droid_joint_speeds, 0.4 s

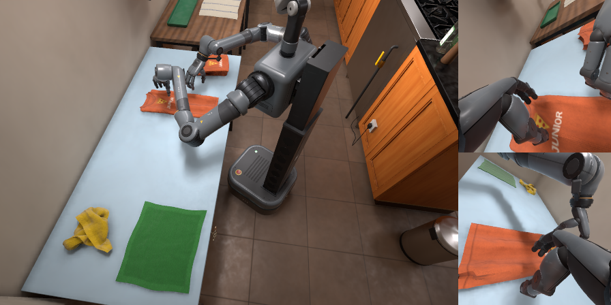R joints 60 37 -63 108 75 -56 -4, 492 103 900, -2 6 -100, 15 99 6, 66, tips 17 6 124, 27 88 125, 6 88 125, -16 88 121. L joints 25 58 -25 113 52 -67 21, 599 248 903, 0 1 -100, -93 36 0, 65, tips 16 -6 123, 27 -88 125, 6 -88 124, -16 -88 121. Torso joints 615. Base. Camera -284 856 1841, 31 -44 -84, -79 -61 2

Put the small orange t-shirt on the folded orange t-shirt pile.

[0.07, -0.24, -0.11, -0.23, -0.54, -0.02, 0.72, 0.27, 0.000, -0.003, 0.000, 0.001, 0.005, 0.000, 0.000, 0.006, 0.000, 0.000, 0.002, 0.000, -0.40, 0.08, 0.12, 0.43, -0.47, -0.16, 0.72, 0.28, 0.000, 0.003, 0.000, 0.000, -0.002, 0.000, 0.000, -0.005, 0.000, 0.000, -0.005, 0.000, 0.000, 0.000, 0.000, 0.000]
